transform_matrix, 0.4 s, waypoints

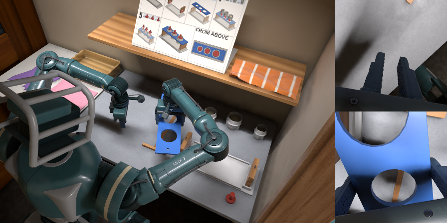R 469 -171 123, 0 0 -100, -39 92 0, 99. L 361 1 136, 0 0 -100, -90 -43 0, 20. Base. Camera -222 -481 1012, 62 29 -73, 45 -89 3
right matrix: -0.921 -0.388 -0.003 0.469 -0.388 0.921 0.004 -0.171 0.001 0.005 -1.000 0.123; gripper: 0.099
left matrix: 0.433 -0.901 -0.005 0.361 -0.901 -0.433 0.000 0.001 -0.002 0.004 -1.000 0.136; gripper: 0.020
base: 0.000 0.000 0.000

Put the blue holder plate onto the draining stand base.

right matrix: -0.770 -0.639 -0.007 0.443 -0.639 0.770 0.003 -0.213 0.004 0.007 -1.000 0.169; gripper: 0.089
left matrix: 0.433 -0.901 -0.004 0.361 -0.901 -0.433 0.001 0.001 -0.003 0.004 -1.000 0.135
